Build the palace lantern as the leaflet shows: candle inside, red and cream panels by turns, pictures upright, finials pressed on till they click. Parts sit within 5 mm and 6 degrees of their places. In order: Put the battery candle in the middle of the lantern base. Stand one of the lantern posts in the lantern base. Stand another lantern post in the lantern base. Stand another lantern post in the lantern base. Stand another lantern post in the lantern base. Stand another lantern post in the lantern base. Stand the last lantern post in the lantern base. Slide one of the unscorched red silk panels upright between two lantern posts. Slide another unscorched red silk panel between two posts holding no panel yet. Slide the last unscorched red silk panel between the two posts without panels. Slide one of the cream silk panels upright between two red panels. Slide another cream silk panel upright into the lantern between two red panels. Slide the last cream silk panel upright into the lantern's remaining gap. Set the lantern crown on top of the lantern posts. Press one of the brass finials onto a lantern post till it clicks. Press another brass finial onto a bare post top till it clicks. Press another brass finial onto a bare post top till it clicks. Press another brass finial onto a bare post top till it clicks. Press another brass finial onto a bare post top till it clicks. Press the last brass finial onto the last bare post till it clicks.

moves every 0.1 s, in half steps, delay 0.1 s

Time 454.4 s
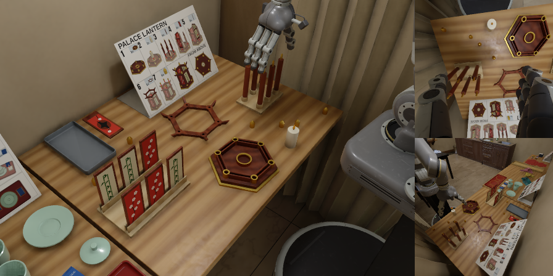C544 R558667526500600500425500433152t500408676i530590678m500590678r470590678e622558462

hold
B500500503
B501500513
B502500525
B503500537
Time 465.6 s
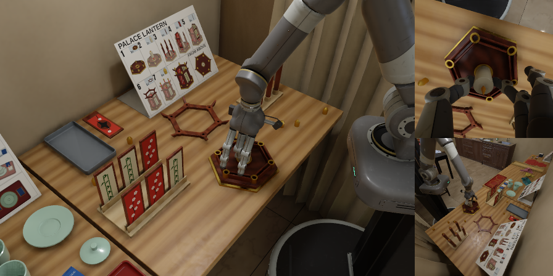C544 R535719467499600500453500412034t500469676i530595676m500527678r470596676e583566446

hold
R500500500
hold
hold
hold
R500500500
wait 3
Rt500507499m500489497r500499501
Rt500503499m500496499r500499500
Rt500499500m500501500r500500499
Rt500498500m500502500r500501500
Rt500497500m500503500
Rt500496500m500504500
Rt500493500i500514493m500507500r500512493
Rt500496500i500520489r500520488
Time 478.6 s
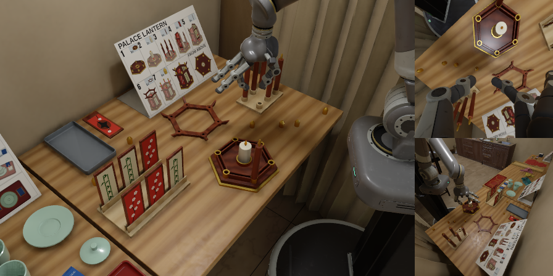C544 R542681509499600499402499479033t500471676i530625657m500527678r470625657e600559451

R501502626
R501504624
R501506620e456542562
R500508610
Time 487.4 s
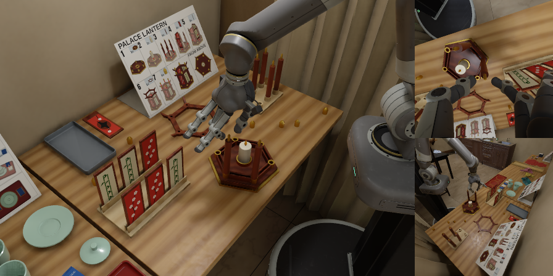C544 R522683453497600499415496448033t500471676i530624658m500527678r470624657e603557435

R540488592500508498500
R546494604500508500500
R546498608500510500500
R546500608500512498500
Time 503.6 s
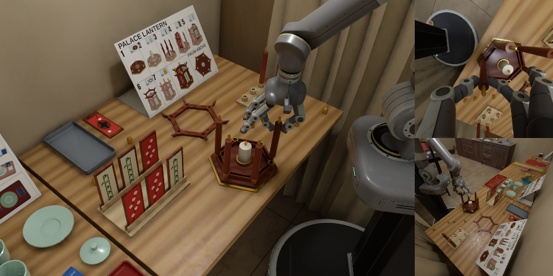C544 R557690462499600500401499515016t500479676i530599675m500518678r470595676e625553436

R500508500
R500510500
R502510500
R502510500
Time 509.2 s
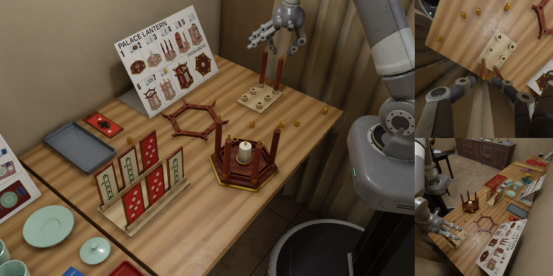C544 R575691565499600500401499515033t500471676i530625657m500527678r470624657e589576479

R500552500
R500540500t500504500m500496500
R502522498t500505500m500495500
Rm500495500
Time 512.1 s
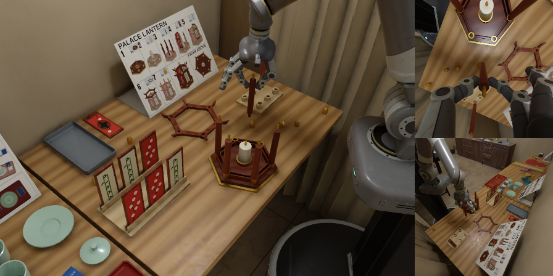C544 R537686502499600501401499515016t500479675i530596676m500518678r470595676e594560443

R452508418
R466514440
R480516466
R492510486
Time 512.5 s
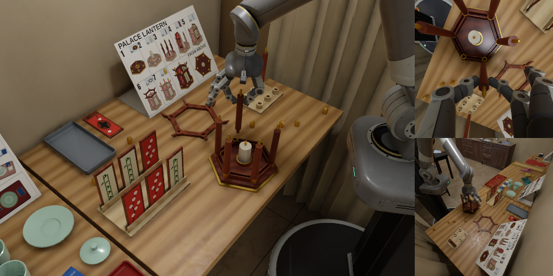C544 R530689489499600501401499515016t500479675i530596676m500518678r470595676e591561438

R498504496
hold
hold
hold
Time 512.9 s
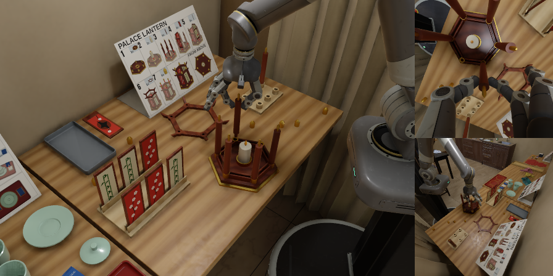C544 R529690488499600500401499515016t500479675i530596676m500518678r470595676e591561438

R500504500
R500508500
R500510500500500502500
R502510500
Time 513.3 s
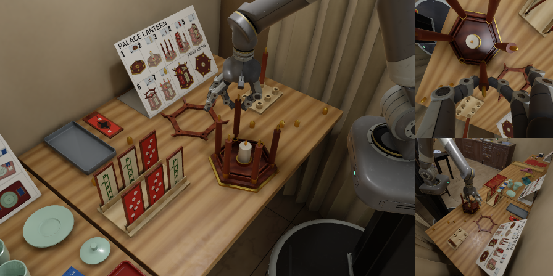C544 R529691488499600500401499515016t500479675i530596676m500518678r470595676e590562439

R502510500
R500510500
R500510500
R500510500
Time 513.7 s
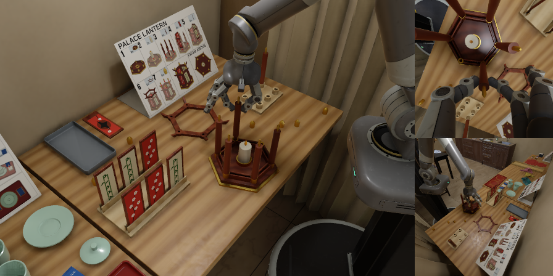C544 R529694488498600500401498515016t500479675i530596676m500518678r470595676e589562439

R500510500
R500510500
R500510500
R500510500
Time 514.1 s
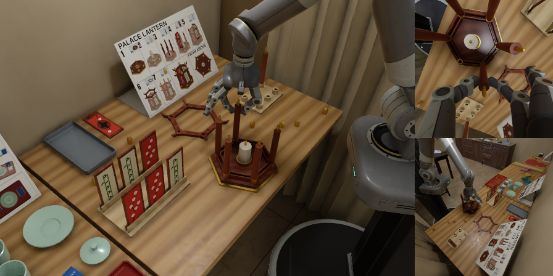C544 R529696488498600500401498515016t500479675i530596676m500518678r470595676e588563439

R500510500
R500510500
hold
hold
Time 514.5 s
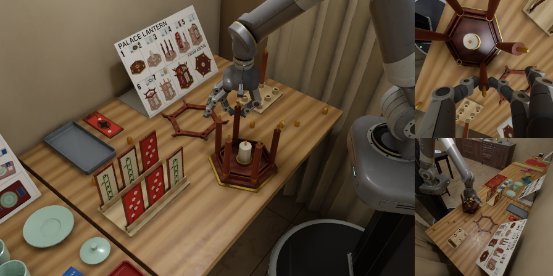C544 R529698488498600500401498515016t500479675i530596676m500518678r470595676e587564440

hold
Rt500506498i500499500m500491497
Rt500502499i500499500m500497499
Rt500499500i500501500m500501500
Rt500498500i500501500m500502500
Rt500497500m500503500
Rt500495500m500504500
Rt500495500i500514492m500505500r500514493
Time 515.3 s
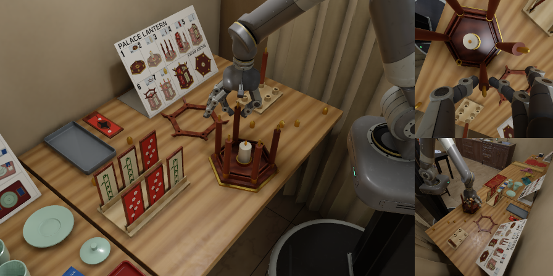C544 R529698488498600500401498515024t500475676i530596676m500522678r470595676e587564440

Rt500497500i500521487r500517491
Ri500520487r500521488
Ri500514489r500517488
R500498500t500498500i500510492m500502500r500513490
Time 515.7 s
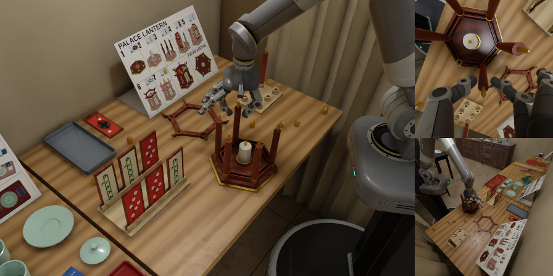C544 R529698488498600500401498515029t500473676i530618662m500525678r470619662e587564440

R500484500i500507494r500506495
R500464500i500505496
R502444500r500504496
R502432504
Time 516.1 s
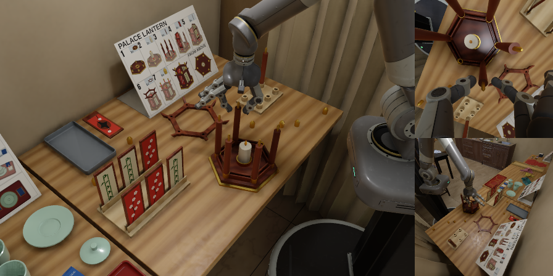C544 R529688488498600500401498515032t500471676i530624657m500527678r470622659e592561439

R508446522500494500500r500502498
R516468546500490500500r500504496
R526482578500482498500
R536488602500474498500
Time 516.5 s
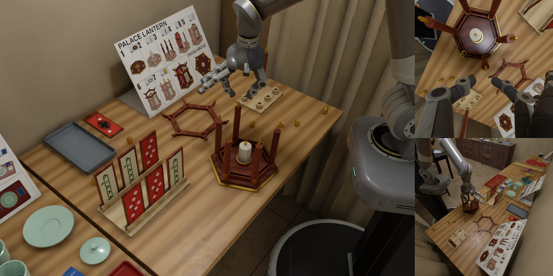C544 R533682498498600500400498506033t500471676i530625657m500527678r470622660e596560441

R543494616500468498500r500503497
R545498620500466500500
R543498620500464500500
R543498618500462498500
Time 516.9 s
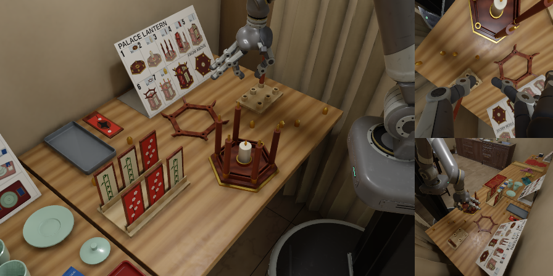C544 R543680528498600499403498476033t500471676i530625657m500527678r470621661e592563453

R543500618502460498500r500503497e478528562
R545502618502460500500e484530566
R545502618502462500500e490534572
R545502618502464500500r500503497
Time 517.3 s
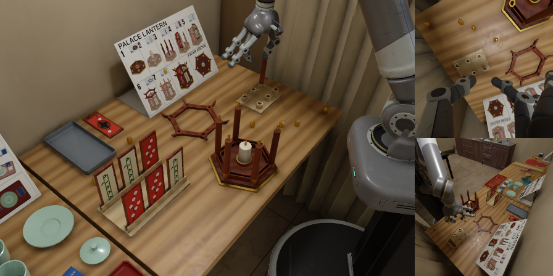C544 R552681551499600499413499451033t500471676i530625657m500527678r470619662e588570469

R540506614502470500500
R538508606502474500500r500503497
R530512580502482502500r500503497
R518514552502490502500r500503497
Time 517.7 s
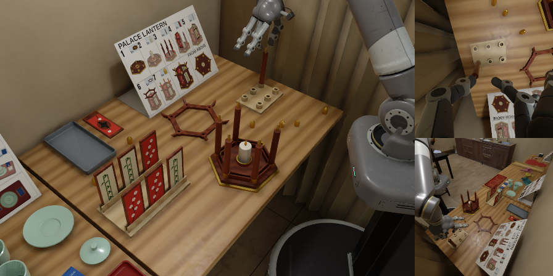C544 R561683575499600498425498434033t500471676i530625657m500527678r470617664e589580485

R508508524r500503497
Rr500504496
R500498498502500500500
Rr500506495
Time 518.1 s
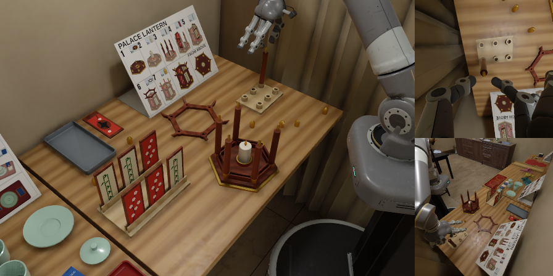C544 R561684576499600499425499433033t500471676i530625657m500527678r470615665e589582488

R500500500
hold
R500510500r500505496
R500528500r500505496
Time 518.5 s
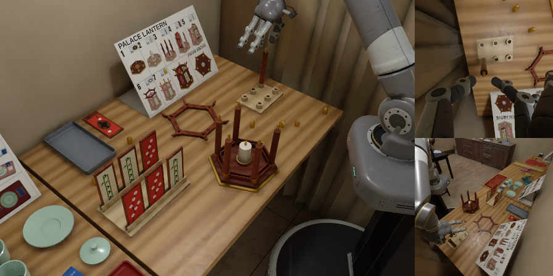C544 R561685576499600499425499434033t500471676i530625657m500527678r470619662e589582488

R498546500r500505496
R498558498r500504496
R500556498r500503497
R502548500
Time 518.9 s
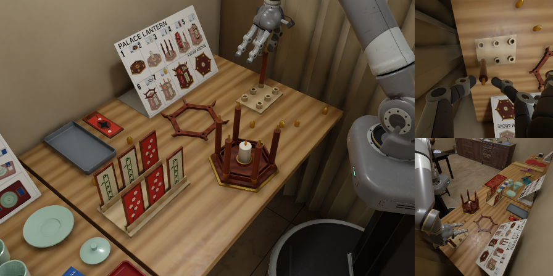C544 R561697576500600499425499434033t500471676i530625657m500527678r470624658e587585491

R500532500t500505500m500495500
hold
Rm500495500
Rt500505500m500494500
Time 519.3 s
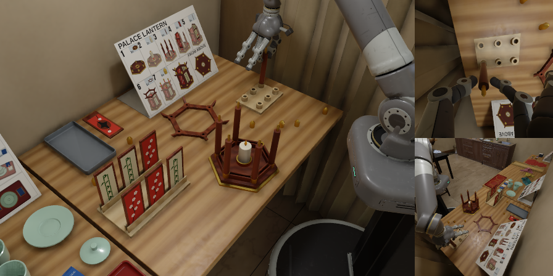C544 R561700576499600499425499434024t500475676i530625657m500522678r470624657e586587492

Rt500504500m500495500
Rt500504500m500494500
R500500500t500499500m500499499
Rt500502499i500499501m500495498r500499501
Rt500505498i500493506m500491496r500493506
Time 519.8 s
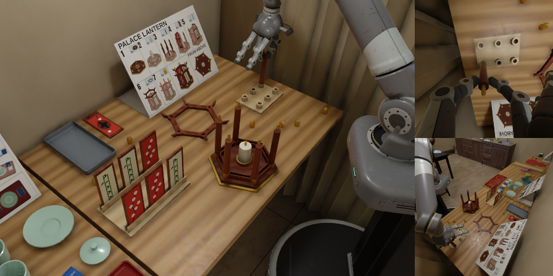C544 R561700576499600499425499434018t500477676i530625657m500519678r470624657e586587492

Rt500508497m500488495
R502492500i500492506m500489496r500492506e494500496
R502478500i500492506r500492506
R498456496i500492506r500492506
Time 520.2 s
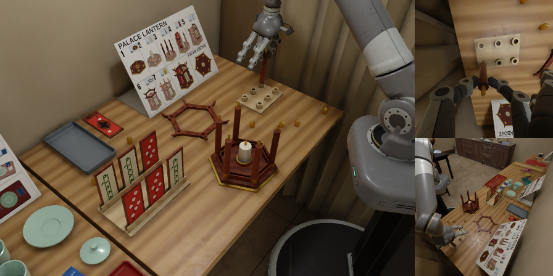C544 R561697576499600499425499433016t500478675i530614665m500517677r470614665e586586491

R500434490i500492505r500492505
R498424468i500492505r500492505
R492428434i500492505r500492505
R488442406i500492505r500492505
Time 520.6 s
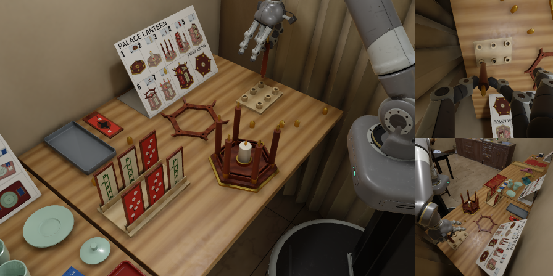C544 R560683569499600500425499434016t500478675i530606670m500517677r470606671e589577481

R487460388i500492505r500492505
R487476380i500493504r500494503
R487484376
R487490374
